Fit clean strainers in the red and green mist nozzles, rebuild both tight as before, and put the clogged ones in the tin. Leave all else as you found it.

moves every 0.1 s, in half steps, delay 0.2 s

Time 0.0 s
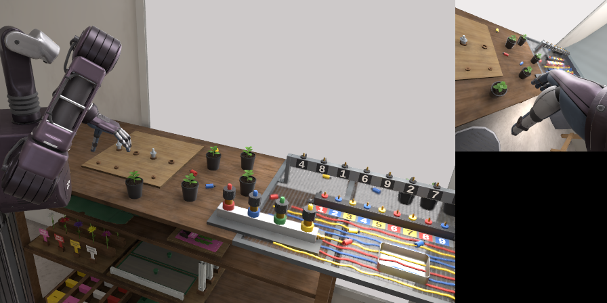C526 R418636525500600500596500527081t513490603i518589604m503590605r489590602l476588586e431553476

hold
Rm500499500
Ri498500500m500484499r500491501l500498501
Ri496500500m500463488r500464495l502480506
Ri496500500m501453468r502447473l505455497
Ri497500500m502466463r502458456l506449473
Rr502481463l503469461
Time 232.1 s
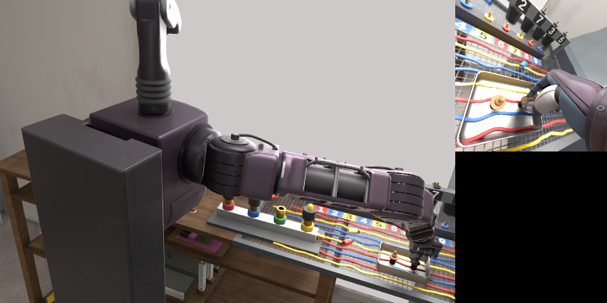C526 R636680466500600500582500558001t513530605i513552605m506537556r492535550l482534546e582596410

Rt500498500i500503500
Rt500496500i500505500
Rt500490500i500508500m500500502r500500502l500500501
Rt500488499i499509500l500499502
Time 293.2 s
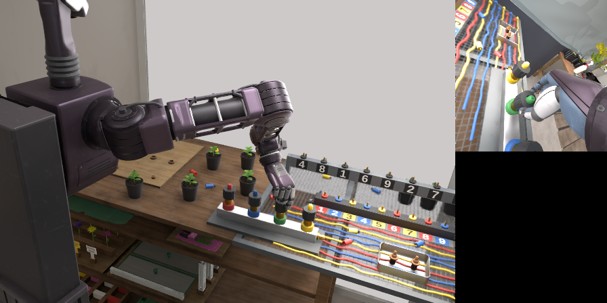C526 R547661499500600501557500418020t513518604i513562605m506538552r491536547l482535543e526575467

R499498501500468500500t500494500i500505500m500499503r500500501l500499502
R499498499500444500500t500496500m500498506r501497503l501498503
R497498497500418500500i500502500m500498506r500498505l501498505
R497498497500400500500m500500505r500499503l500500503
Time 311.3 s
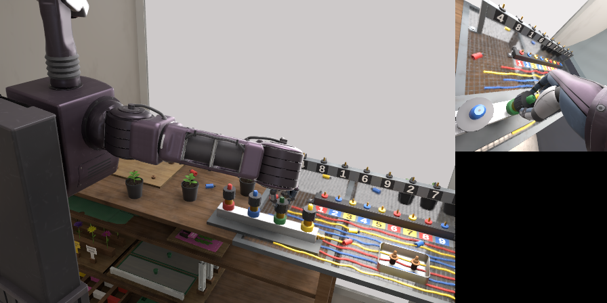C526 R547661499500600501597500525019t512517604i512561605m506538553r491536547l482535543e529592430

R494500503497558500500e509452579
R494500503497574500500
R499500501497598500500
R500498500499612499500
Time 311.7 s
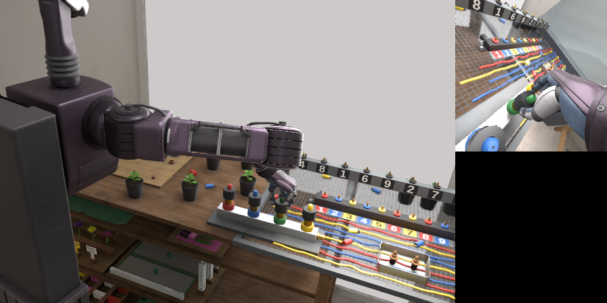C526 R547662499499600501598501479019t512518604i512562605m506538553r491536547l482535543e531584445

R500496500499614499500
R499498501499580499500e477476575
R499498501499538499500
hold
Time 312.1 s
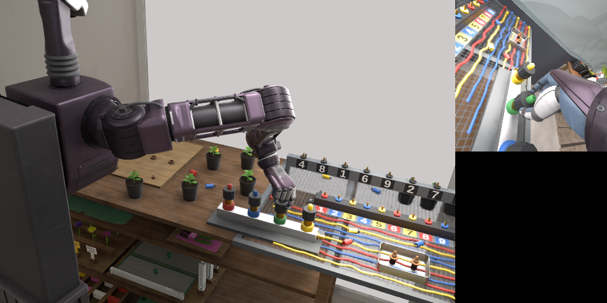C526 R547662499500600501560500420019t513518604i512561605m506538553r491536547l482535543e527575466

hold
Rt502512498i502486497
R499498501499498501500t501505499i501494499
R499498501499496501500t500499500i500501500
R499498501500490500500t500497500i500503500
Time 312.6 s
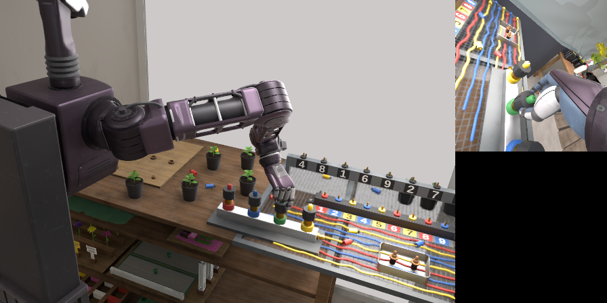C526 R547661499501600500557500418020t513517604i512561605m506538553r491536547l482535543e526575467

R497498500500468500500t500496500i500504500
R497498500500442500500t500494500i500505500m500499503r500500501l500500502
R499498499500416500500t500496500i501504500m500498506r500498505l500499503
R497498497500398500500t500498500i501502500m500498506r500499504l500498505
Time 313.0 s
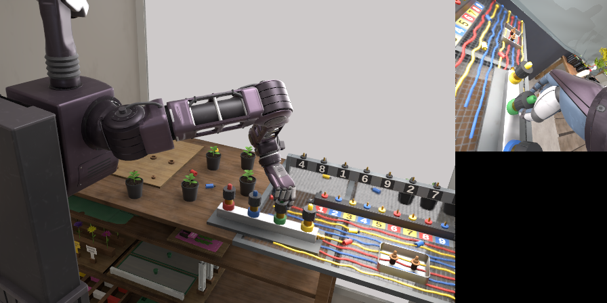C526 R547661499500600500569500428025t513514604i512565605m506538553r491536547l482535543e527573465

R496500499500390500500i501500500m499500505e520522397
R494500500501388501500m499501504r500500502l500500503e517546368
R497500500501386501500e507560356
R499498499501388499500r500500502e495560366
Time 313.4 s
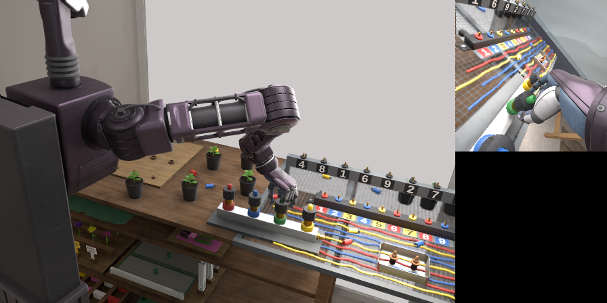C526 R547662499500600499600500491029t513511604i513568605m505536560r491535552l481533548e530577445

R501498499501394499500r500500502l501500501
R500498500501398501500
R500498500501410501500
R500498500503422500500r500500501
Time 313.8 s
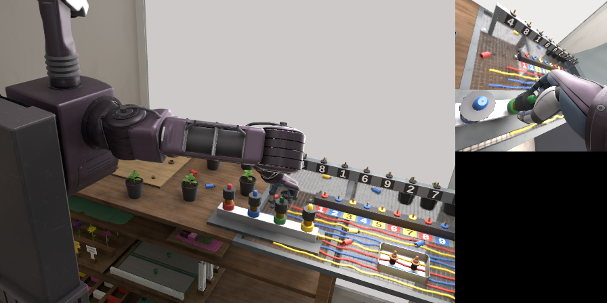C526 R547661499500600499577501564029t513511604i513568606m505537562r492534554l482533549e528585424

R500498500503432500500
R500500500500436500500
R501500501500438500500
R500498503500438500500
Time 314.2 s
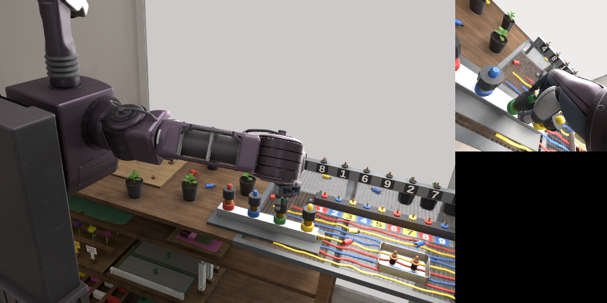C526 R547661499500600500532501595029t513511604i513568606m505537562r492534555l482533550e527584421

R497498503500436500500
R496498501500424500500
R496498501500406500500
R496498501501392501500
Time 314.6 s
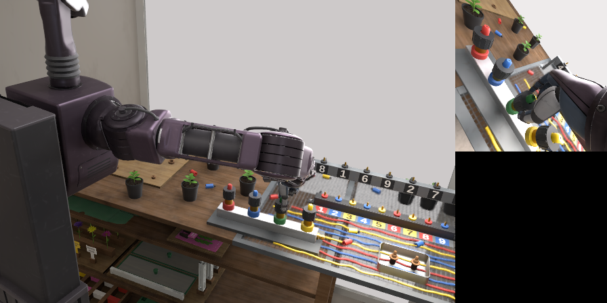C526 R547661499500600499489501599029t513511604i513568606m505537562r492534555l482533550e528586425

R496498501501388501500e506558573
R496498501501414501500
R497502497500458500500
R497496500
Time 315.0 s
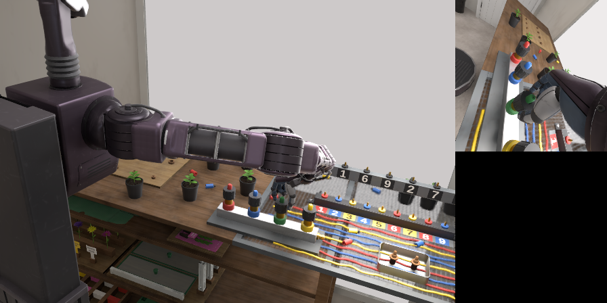C526 R547662499500600500422500562029t513511604i513568606m505537562r492534555l482533550e530594438

hold
hold
Rt500505500i500495500
R497500500500502500500
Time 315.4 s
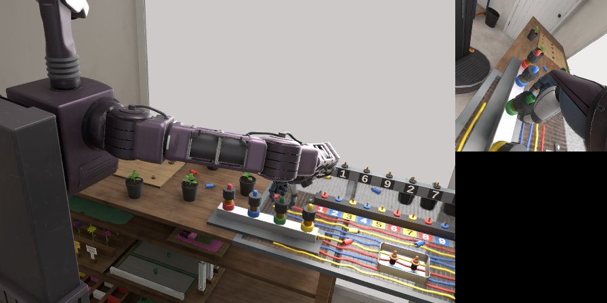C526 R547661499500600500418500558029t513511604i513568606m505537562r492534555l482533550e530594439

Rt500505500i500495500
R497498500500502500500t500504500i500495500
R497498500500504500500t500501500i500494500
R497498500500508500500t500499500i500494500
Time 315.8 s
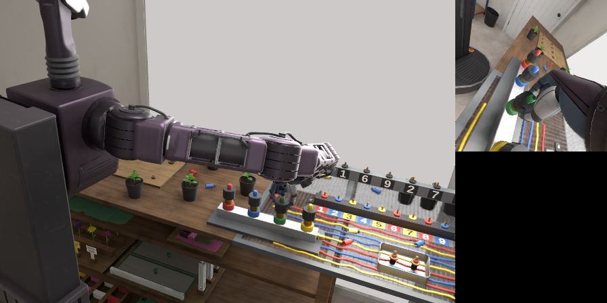C526 R547661499500600500419500558022t513515604i513563606m505537562r492534555l482533550e530594439

R497498500500522500500t500505499i500495499
R499498499500542500500t501512498i501490497m500500498r500500498l500500498
R499500499499566499500t502517496i501486496m501500497e494484443
R499500499499584499500t502516497r500500498
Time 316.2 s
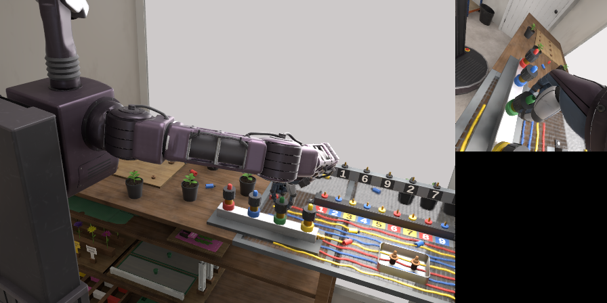C526 R547661499500600500429500571020t512516604i513560605m505537561r492534555l482533549e530594435

R499498499500592500500i501485496m500500497r500500498l501500498
R499498499501592499500r500500498
R499498499501582499500m500500497r500500498l501501498
R497500500501574499500
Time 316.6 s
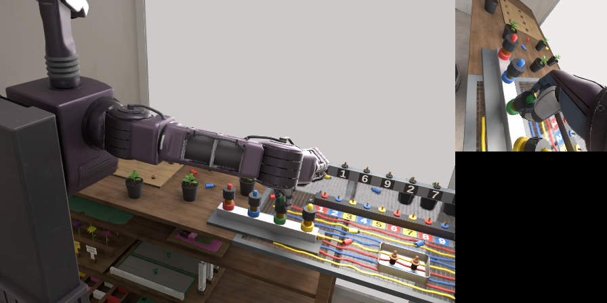C526 R547662499500600499476501597019t512517604i512560605m505537558r492534552l482533547e528591422

R497500500500568500500i503484496m500500498r500500498l500500498
R497498500500566500500m500500498r500500498l500500498
R497498500500568500500
R497498500499566499500m500500498r500501498
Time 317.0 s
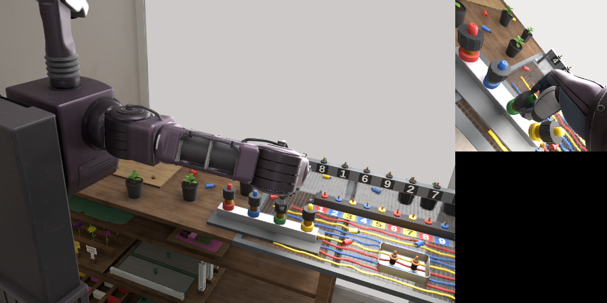C526 R547662499500600499533501595019t511518604i513561605m505537555r492534550l482534544e526590418

R497498500500556497500
R497498500501546499500
R497498500500540500500
R497498500500540500500t504514497i501484496m500501499r500501499l500501499
